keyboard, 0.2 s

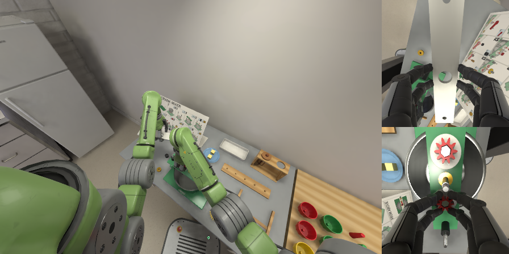R -39 666 306, 0 100 0, -55 0 -83, 7, tips 18 -11 147, 18 11 147, -18 11 146, -18 -12 146. L -175 598 461, 0 100 0, 21 0 98, 44, tips 19 29 146, 18 -30 146, -18 -30 146, -18 30 146. Base. Camera 824, 0 75 66, 100 0 0

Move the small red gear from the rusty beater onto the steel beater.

R> thumb 0 -6 2 index 0 8 3 middle 0 8 3 ring 0 -8 3 L> x15
